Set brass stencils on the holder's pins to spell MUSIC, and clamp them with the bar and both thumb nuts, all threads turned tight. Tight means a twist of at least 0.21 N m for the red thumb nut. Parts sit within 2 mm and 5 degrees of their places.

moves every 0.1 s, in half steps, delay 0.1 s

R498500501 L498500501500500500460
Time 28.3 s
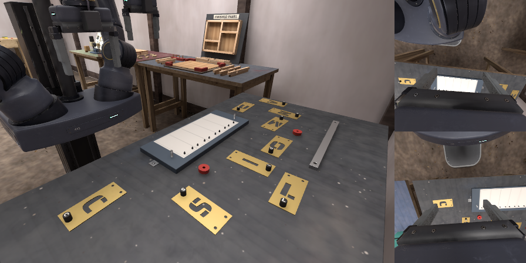C529 R436523373500600500562500578110e360445371 L450511452500600500563500578110e393452506

L507502500500500500460
L522508499500500500460
L549522499499500498500
L579536497498498497460
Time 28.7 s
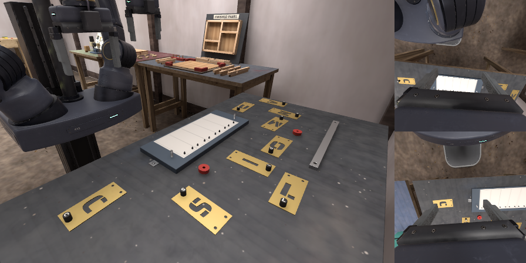C529 R436523373500600500562500578110e361445371 L453512452500600500563500578099e394452505

R500498500 L605546495495496494460
L617550494494496492460
L621552493493496490467
L624552494492496489500
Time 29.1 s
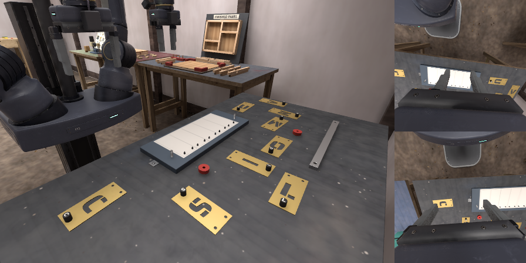C529 R436523373500600500562500578110e361445371 L474522451504600497561500579041e410447500

L624552494493496487500
L624552494493496487500
L624550494493496487500
L624550494491496487500
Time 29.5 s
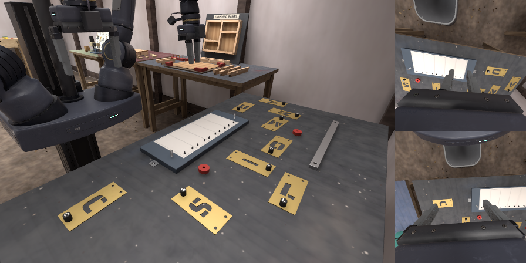C529 R437523373500600500562500578110e361445371 L500533449511599492559500581030e431446496

L622550495492496489500
L624552494493494487500
L624550494493494487500
L624550494493496487500
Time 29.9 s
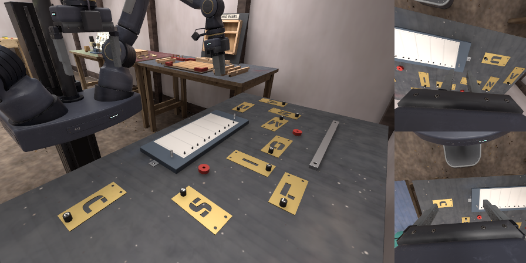C529 R437523373500600500562500578110e360445371 L525544447518598488556500583030e451452491

L625550496493496487500
L624550494493496487500e591566489
L626550493492496486500
L626550493492496486500
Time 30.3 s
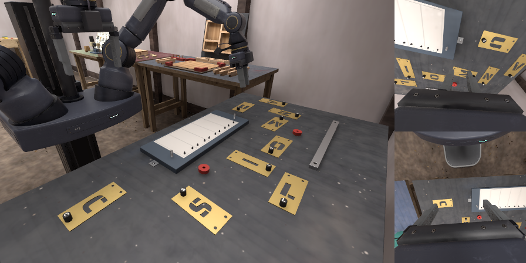C529 R437523373500600500562500578110e360445371 L551554446525595484554500584030e470463488

L623548492493494487500
L621550493493494487500
L614554494495496489500
L605558495496498491500
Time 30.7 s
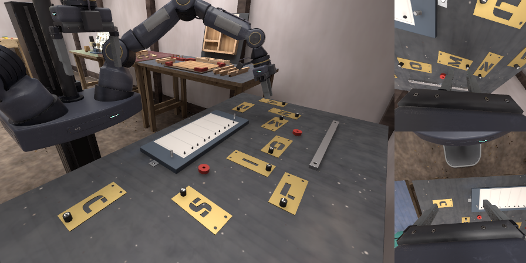C529 R437523373500600500562500578110e360445371 L576565444533592480551500586030e487481483

L580558494497498492500
L546554496
L520538498
L506522501
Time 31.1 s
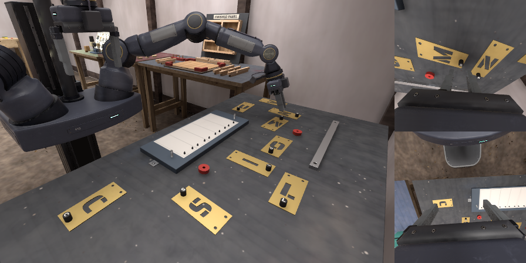C529 R437523373500600500562500578110e360445371 L591578443536591479551500586030e497501477

L500514500
L497508500
L497504500
L497500500
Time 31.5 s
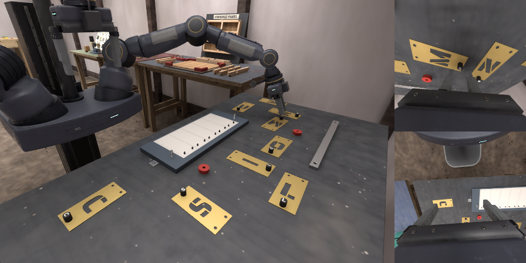C529 R437523373500600500562500578110e360445371 L591581443536591479551500586030e498504477

hold
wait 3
L497496500
L494494499
hold
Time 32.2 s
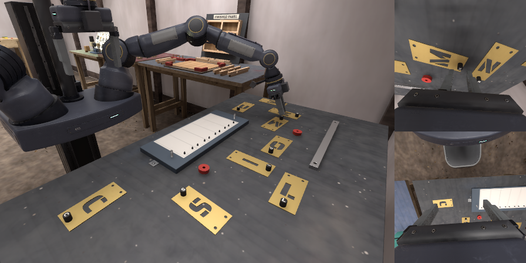C529 R437523373500600500562500578110e360445371 L591581443536591479551500586030e498505477

hold
hold
L499504498
L499512496
L498520497
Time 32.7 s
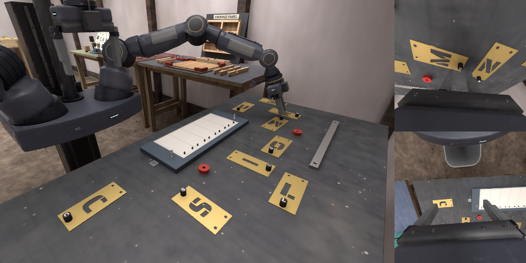C529 R437523373500600500562500578110e360445371 L591581443536591479551500586030e498504477

L499520498497500500500
L498516501
L497510500
L496506498
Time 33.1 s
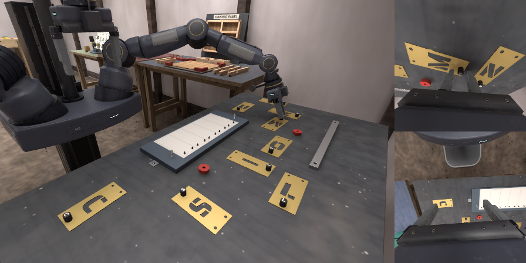C529 R437523373500600500562500578110e360445371 L591586443536591478551501586030e499507477

hold
L497500500
L498498501500500500470
hold
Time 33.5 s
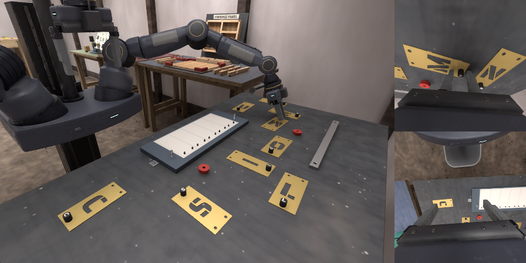C529 R437523373500600500562500578110e360445371 L591587442536590478551501586030e499508477

L497496500
hold
hold
hold
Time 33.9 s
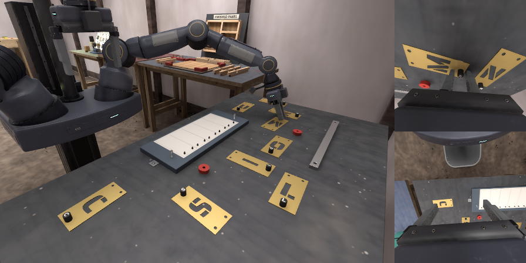C529 R437523373500600500562500578110e360445371 L591587443536591478551501586019e499508477

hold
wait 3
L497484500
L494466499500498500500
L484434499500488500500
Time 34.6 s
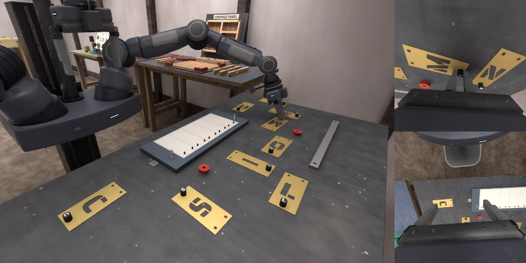C529 R437523373500600500562500578110e360445371 L591586443536591478551501586014e499508477

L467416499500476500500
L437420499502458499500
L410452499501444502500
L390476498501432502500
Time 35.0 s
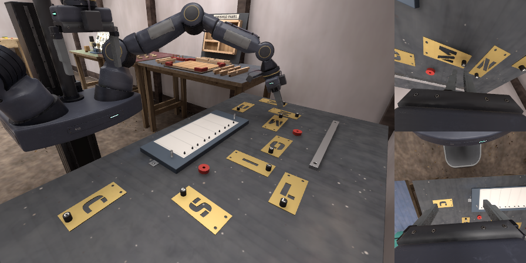C529 R437523373500600500562501578110e360445371 L587574442539590482540501592015e493490476

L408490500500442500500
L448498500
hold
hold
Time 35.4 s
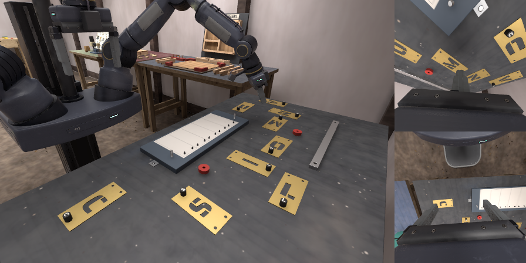C529 R436523373500600500562500578110e360445371 L568569442543590499500501600000e482473468

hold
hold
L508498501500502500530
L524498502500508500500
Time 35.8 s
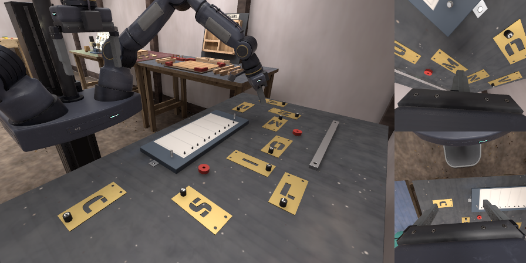C529 R437523373500600500562500578110e360445371 L568570443543591499500501600000e482474468

L554502503500526500500
L578508505500544500500
L587520508500552500500
L582530507500552500500
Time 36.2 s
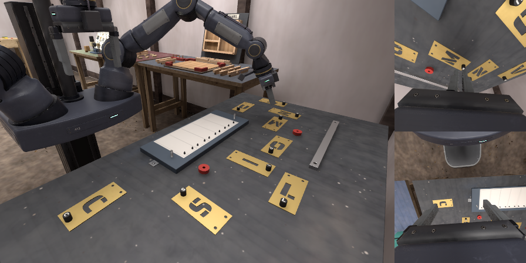C529 R437523373500600500562500578110e360445371 L581571443541591491522500598016e488482472

L552536504500536500500
L524534502500520497500
L504522499
L500514500
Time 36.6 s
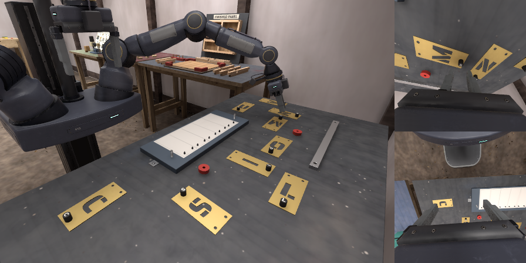C529 R437523373500600500562500578110e360445371 L591578444538591482542500591030e497500476

L499510498500500500500
L497506500
hold
hold
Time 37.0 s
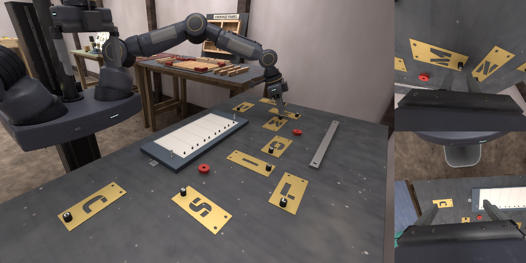C529 R437523373500600500562500578110e360445371 L591581444538591482543500590030e497502476

hold
L497498500
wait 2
L497504500
L496512498
L496520498
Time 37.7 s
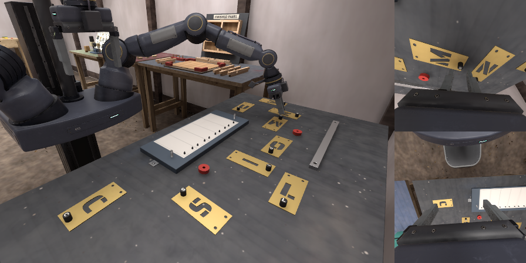C529 R437523373500600500562500578110e360445371 L591581444538591482543500590030e497502476

L497520500
L497518500499500498500
L497512500
L497508500
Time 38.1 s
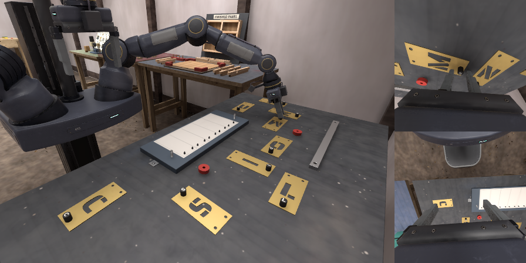C529 R437523373500600500562500578110e360445371 L591585444538591482543500590030e498505476

hold
hold
L497498500
L497498500500500500470
hold
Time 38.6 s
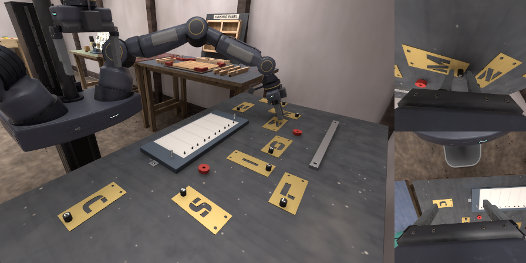C529 R437523373500600500562500578110e360445371 L591587444538590481543500590030e498505476

hold
hold
hold
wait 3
L497484500
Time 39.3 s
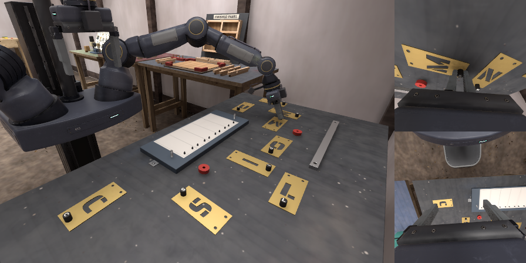C529 R437523373500600500562500578110e360445371 L591587444538591482543500590014e498506476

L496468501
L486436501500492500500
L469416498500480500500
L438422496500460500500
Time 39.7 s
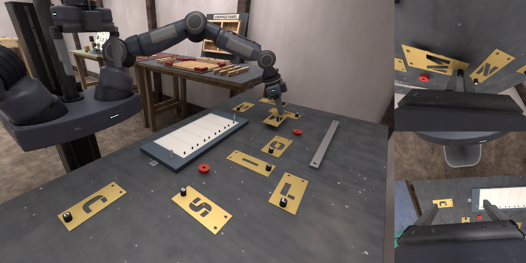C529 R437523373500600500562501578110e360445371 L589579444539590483540500592014e497501476

L406446497500442500500
L386472496501432502500
L374486497501426502500
L373498498500426500500
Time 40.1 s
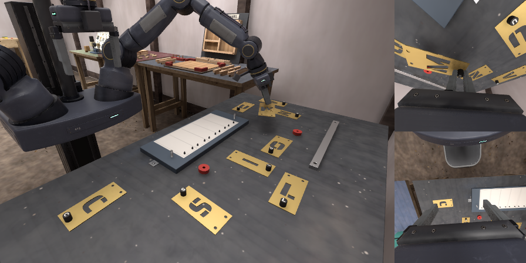C529 R436523373500600500562501578110e360445371 L571569443543590500500500600014e485477469

L370498498500426500500
L369498496500426500500e437456430
L370498495500428500500
L370500495500428500500
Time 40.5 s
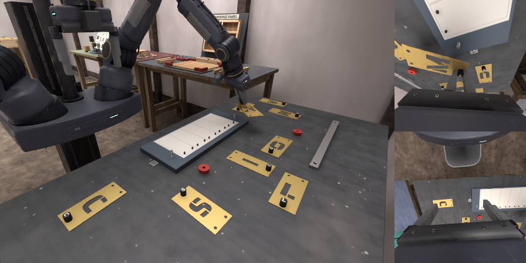C529 R437523373500600500562501578110e360445371 L544569443537590521450501587014e470464454

L369502494500428503500
L375510492501434502500
L391520493501446502500
L426532494500466500500
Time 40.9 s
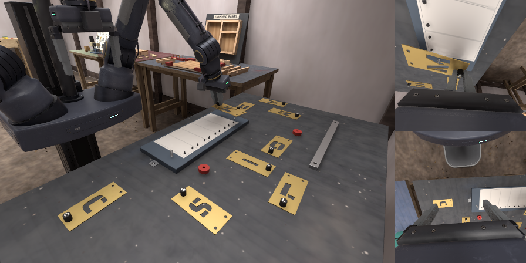C529 R436523373500600500562500578110e360445371 L519571442524590535416501554014e459459444

L459536498500484500500
L484530499
L494520499
L500512500
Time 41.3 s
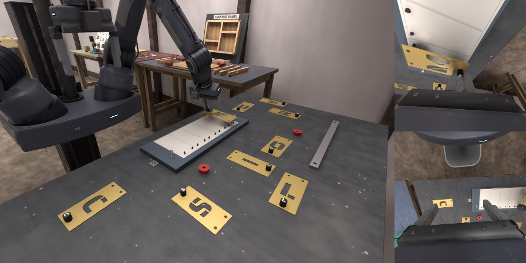C529 R437523373500600500562500578110e360445371 L511577442519590538410500544014e457461438

L498508501
hold
hold
hold
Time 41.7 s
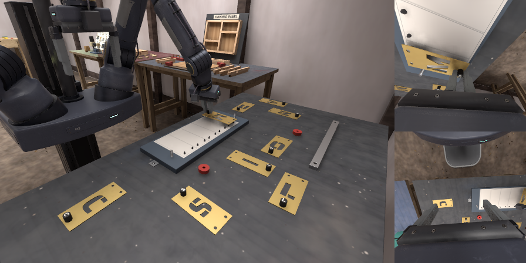C529 R436523373500600500562500578110e360445371 L511579442519590538410500545014e458462436

L500498500
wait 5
L498498501
hold
hold
L498500501
L500504503498500501500
L500506503497500502500
L498508501
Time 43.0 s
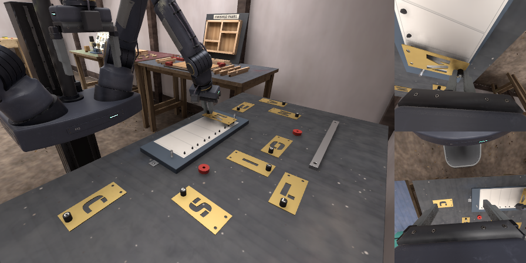C529 R436523373500600500562500578110e360445371 L512580442519591538410500545014e459462436

L498508501
L498510501
L498508501
L498506501
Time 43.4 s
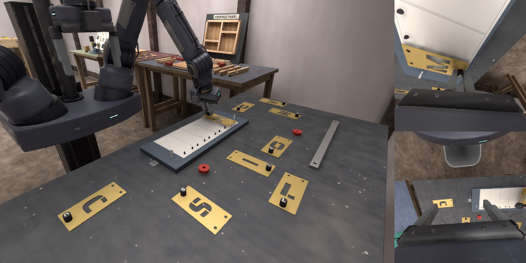C529 R436523373500600500562500578110e360445371 L512582442518591537411500545014e460463436

hold
hold
L498500501500500500510
hold
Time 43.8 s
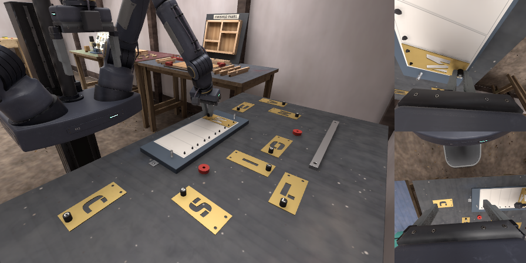C529 R436523373500600500562500578110e360445371 L512583442518591537410500545013e460464435

hold
hold
hold
hold
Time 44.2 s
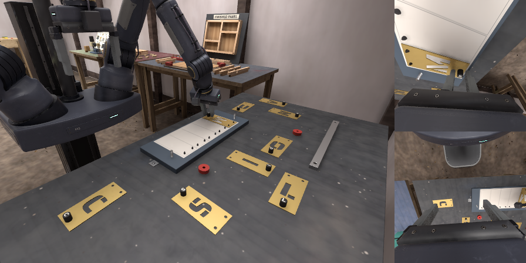C529 R437523373500600500562500578110e360445371 L512583442518591537410500545024e460464435

L497486500
L501470502498498501500
L515450514494484502500
L532442531490466503506
L550456545484448505500
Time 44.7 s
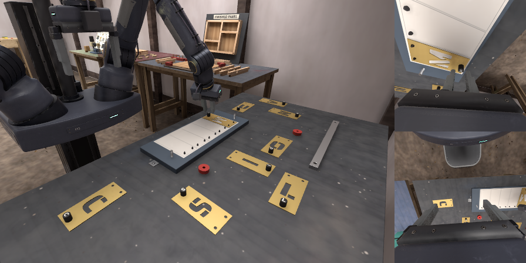C529 R436523373500600500562500578110e360445371 L513577443516592536409500541024e460461440

L563478553478436504500
L571492557474430502500
L573498556474430499500
L573500556475430496500
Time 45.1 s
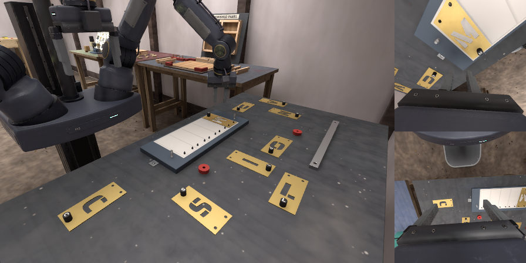C529 R437523373500600500562500578110e360445371 L526572453500597526400500499029e468463451

L574504555477430492500
L576512556477430489500
L568522549481436487500
L551532537487454489500
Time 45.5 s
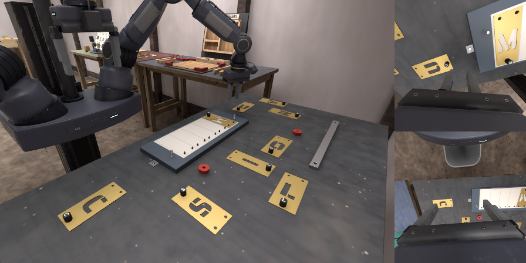C529 R437523373500600500562500578110e360445371 L539572463495599510410500456030e479471459

L530538520493474493500
L509532506
L498520501
L497510500
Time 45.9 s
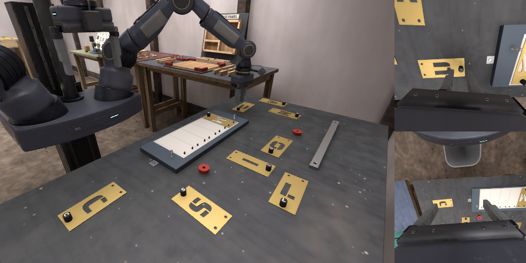C529 R437523373500600500562500578110e360445371 L549580469499600500426499432030e485477463

L497506500
hold
hold
hold
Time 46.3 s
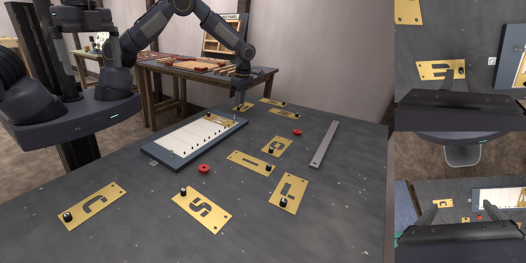C529 R437523373500600500562500578110e360445371 L549582469500600500426500433030e485478463

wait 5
L494504499
L493512497
L493520497
L497520500
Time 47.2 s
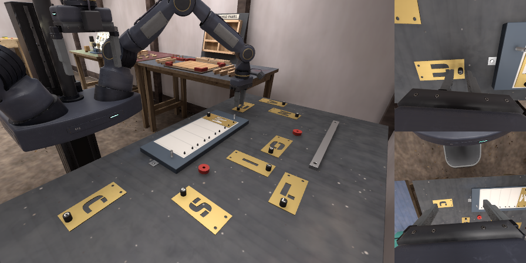C529 R437523373500600500562500578110e360445371 L549583469500600500426500433030e486479462

L497516500
L499512498
L497508500
hold
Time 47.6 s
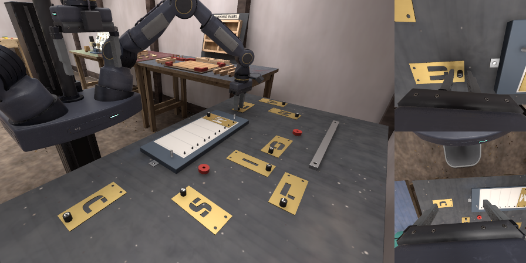C529 R437523373500600500562500578110e360445371 L549587469500600500426500433030e487481462

L497500500
L497498500499500498470
hold
hold
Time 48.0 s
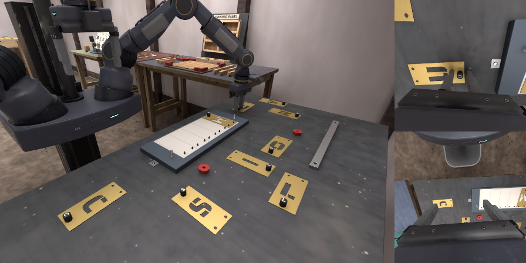C529 R437523373500600500562500578110e360445371 L549588469500600500426500433030e487481462

hold
hold
hold
hold
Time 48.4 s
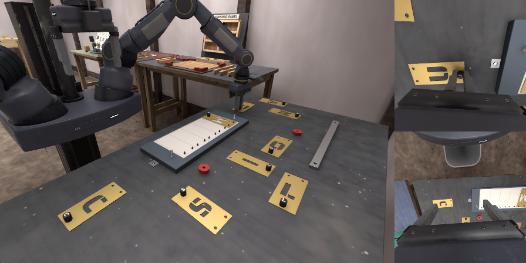C529 R437523373500600500562500578110e360445371 L549588469500600499426500433014e487481462

hold
L497486500
L497470500500502500500
L491440494502512499500e477466509
L481420484502524499500
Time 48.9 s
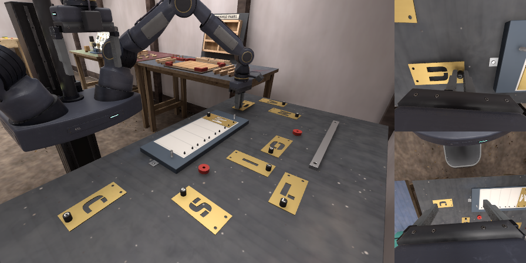C529 R437523373500600500562501578110e360445371 L548585469500600500425500434014e486480463

L461424467500544500500
L443442452500562500500
L430470442500570500500
L427486440500570500500
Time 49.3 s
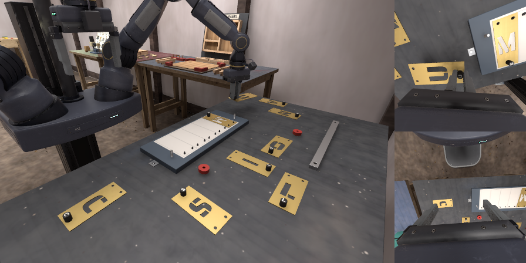C529 R437523373500600500562500578110e360445371 L540571462501600500407501463014e477468465

L423494438501570502500
L421496436501572502500
L424498436500570500500
L424498436500570500500
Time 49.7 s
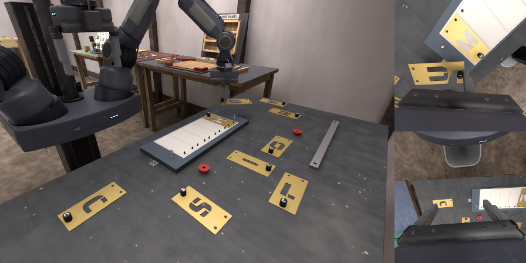C529 R437523373500600500562500578110e360445371 L524571449500600500401500513014e469460465

L423498435498570501500
L425502438498568501500
L427512440500566500500
L435522448500556500500
